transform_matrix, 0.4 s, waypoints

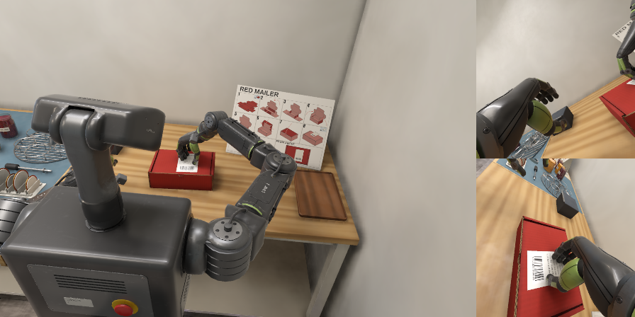R 580 -30 908, 1 2 -100, 43 90 2, 34, tips 14 23 124, 21 72 125, 4 71 125, -13 73 122, -27 75 109. L 485 199 981, 78 4 -62, -62 -2 -78, 50, tips 15 -14 124, 21 -79 126, 3 -79 125, -13 -80 121, -28 -82 109. Base. Camera -355 -233 1587, 82 1 -57, 7 -100 7
right matrix: -0.903 0.429 0.006 0.580 0.429 0.903 0.018 -0.030 0.002 0.019 -1.000 0.908; gripper: 0.034; thumb: 0.014 0.023 0.124; index: 0.021 0.072 0.125; middle: 0.004 0.071 0.125; ring: -0.013 0.073 0.122; little: -0.027 0.075 0.109
left matrix: 0.048 -0.620 0.783 0.485 -0.999 -0.025 0.042 0.199 -0.006 -0.784 -0.620 0.981; gripper: 0.050; thumb: 0.015 -0.014 0.124; index: 0.021 -0.079 0.126; middle: 0.003 -0.079 0.125; ring: -0.013 -0.080 0.121; little: -0.028 -0.082 0.109
base: 0.000 0.000 0.000

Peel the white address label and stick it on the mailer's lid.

right matrix: -0.897 0.441 0.000 0.578 0.441 0.897 0.012 -0.042 0.006 0.011 -1.000 0.937; gripper: 0.049; thumb: 0.015 0.014 0.124; index: 0.021 0.078 0.125; middle: 0.003 0.082 0.126; ring: -0.013 0.079 0.122; little: -0.027 0.081 0.109
left matrix: 0.048 -0.621 0.782 0.486 -0.999 -0.025 0.041 0.199 -0.006 -0.783 -0.621 0.980; middle: 0.004 -0.079 0.125; ring: -0.012 -0.079 0.121
